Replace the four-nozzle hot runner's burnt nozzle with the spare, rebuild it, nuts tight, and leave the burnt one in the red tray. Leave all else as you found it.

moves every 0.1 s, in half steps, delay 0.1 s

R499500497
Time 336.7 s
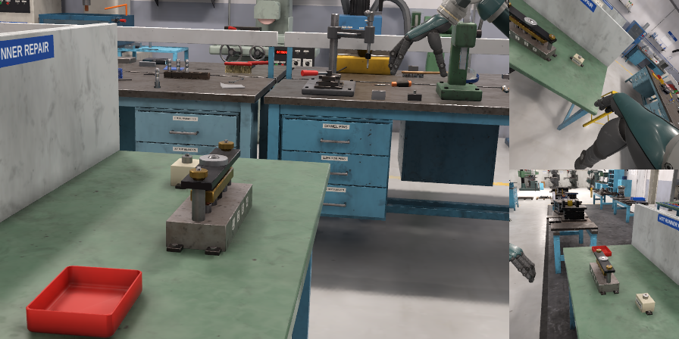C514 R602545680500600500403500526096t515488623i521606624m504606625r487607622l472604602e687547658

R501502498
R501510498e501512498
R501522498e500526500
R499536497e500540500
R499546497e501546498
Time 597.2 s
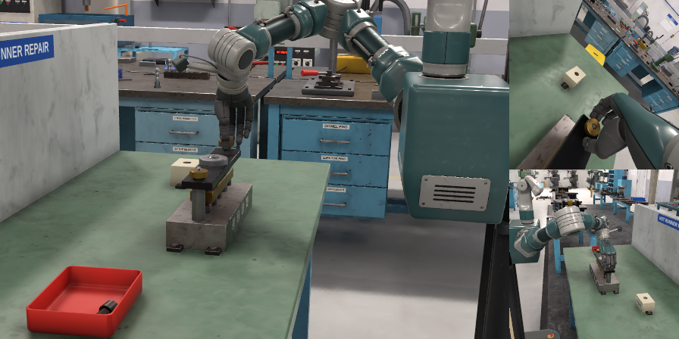C514 R488578620500600499481501598038t515520624i521573625m504574626r488573622l472575609e553512653

R503498495501380503500
R505500496499382502500
R505498496499384502500
R504498498498388503500
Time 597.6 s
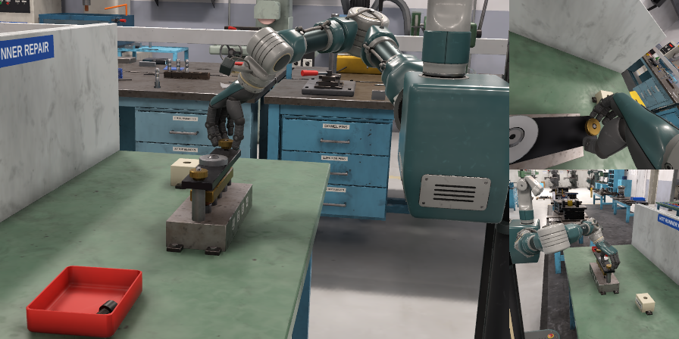C514 R489578619501600499415501553038t515521624i521573625m504574626r488574622l472576609e572528665

R501498498498394503500
R501498498498398503500
R500498500499402502500
R502498501499404502500
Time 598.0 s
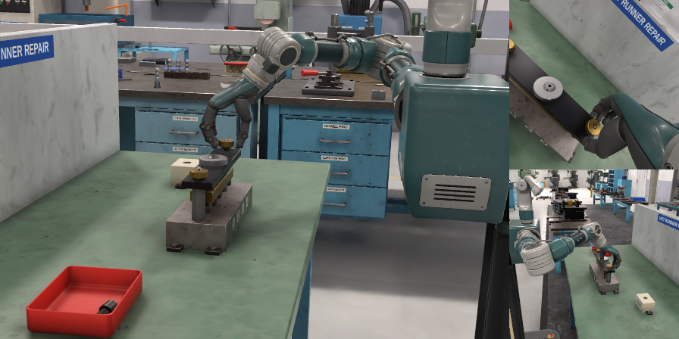C514 R489578619500600500402500482038t515521624i521573625m504574626r488574622l472576609e582539668

R502500501499402502500
R502498501498400503500
R502500501501398503500
R500498500501390503500
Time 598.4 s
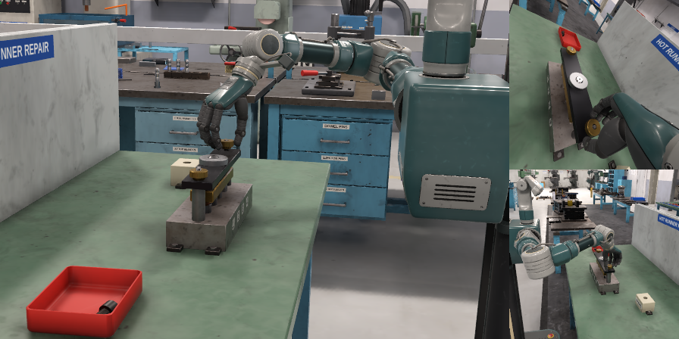C514 R489578620500600499435500424038t515521624i521573625m504574626r488574622l472576609e577539668

R501500498501384503500
R501500498499380502500
R501500498499378502500
R501498498502378501500e397480461
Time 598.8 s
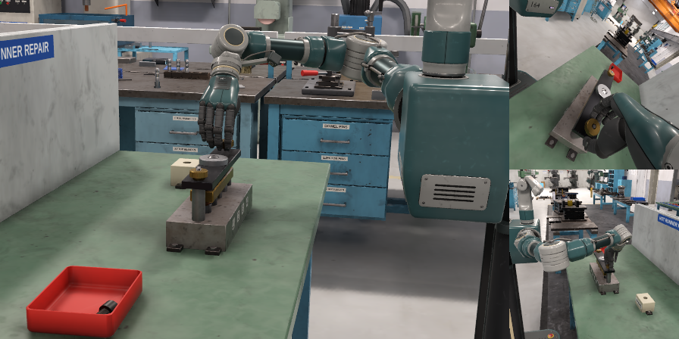C514 R489578620500600499508499400038t515521624i521573625m504574626r488574622l472576609e559536664

R501500498502378501500e406472455
R501498498502378501500
R500498500502380501500t500504500i500497500m500496500r500495500l500497500e426478453
R500500500503382502500t500510500i500491500m500490500r500494500l500491500e443446448
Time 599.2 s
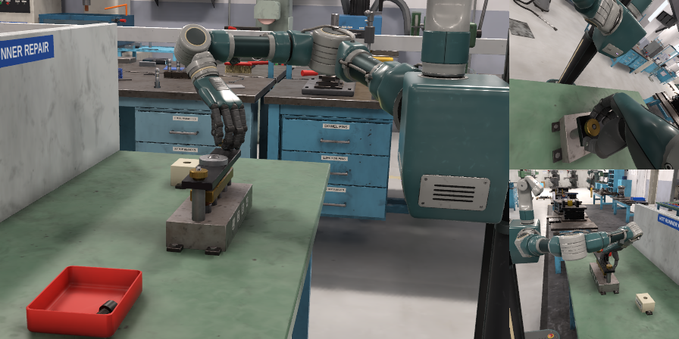C514 R489578620500600498580499440037t515521624i521573625m504574626r488574622l472575609e541531655

R500500500503394502500t501504500i500499500m500499500l500494500e461420445
R503496499502432501500t500501500i500499500m500498500l500499500
Rt500504499i500496499m500497499r500493500l500497500
Rt501513497i500492499m500494499l500495500
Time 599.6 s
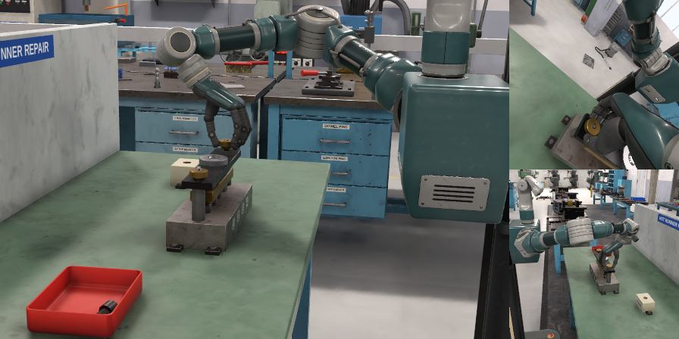C514 R489577620500600499600500495028t515526624i521569625m504569626r488568622l472570609e537521648

R500500500502500501500t501516496i500492498m500495498
Rt502513497i499495499
R502500497t502514496i499494498m501495498
Rt502513496
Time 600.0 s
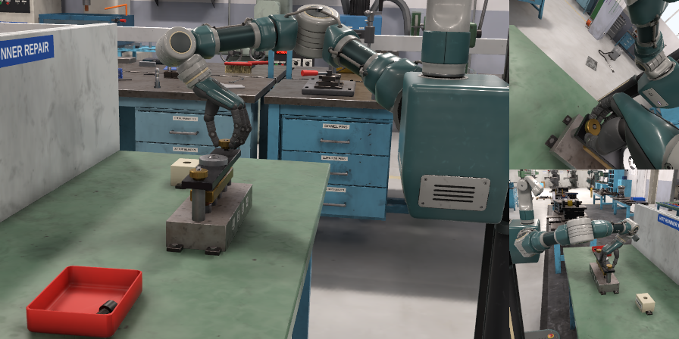C514 R488578620500600499600500496024t514528624i521567625m504567625r488562622l472564609e537521648

R502500497500528500500e507500504
R504500498500574500500
R504498498500608500500e541510533
R504498498499620497500
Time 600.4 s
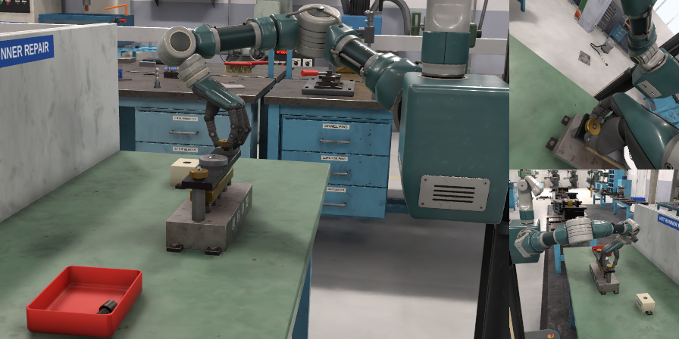C514 R489578620500600500594500465024t515528624i521567625m504567625r488561622l472564609e541522651

R502498497499620497500t502515496i500492498m500494498e570540554
R502498497500620500500t502517495i500491498m500493498
R504498498500620500500t502515496i499492498m500494498e596548554
R503498495500620500500t501513496
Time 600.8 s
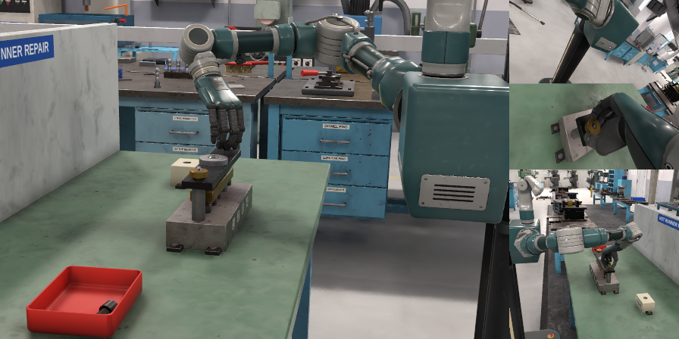C514 R489578620500600500538500407023t515529624i522567625m504567625r488561622l472564609e557529662

R503498495498620499500t501515496i499491498m500493498
R502498494500620500500t502517495i499490498
R500498496500616500500t501515496i499491498
R500498496498608499500t502517495i499490497
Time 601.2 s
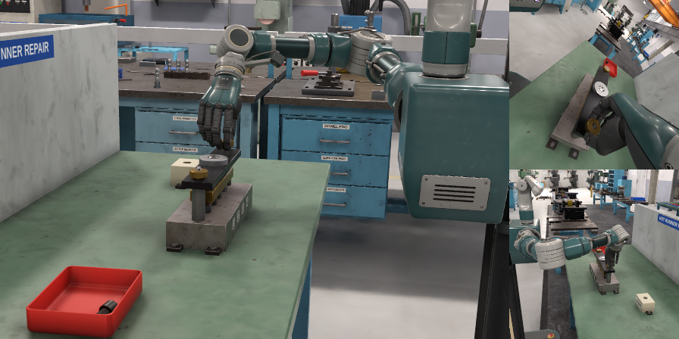C514 R489578620500600500458500409023t516529624i521567625m504567625r488561622l472564609e576536667

R500498496498602499500t501518494m501493497
R500498496499598497500
R499498494501596498500
R499498494501598498500m500493498
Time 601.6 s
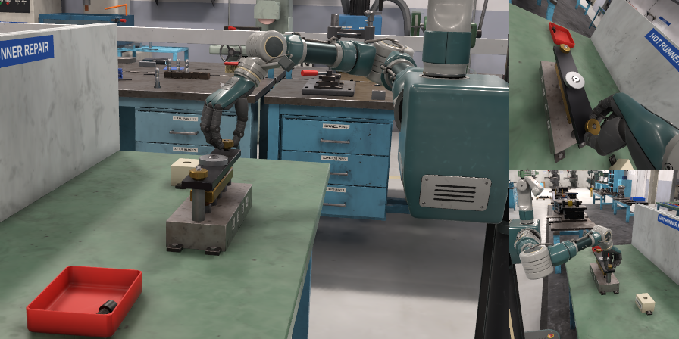C514 R489578620501600499409500458023t515529624i521567625m504567625r488561622l472564609e582540668

R500500496501600498500
R500500496501602498500
R499500497499608497500
R499500497500614496500
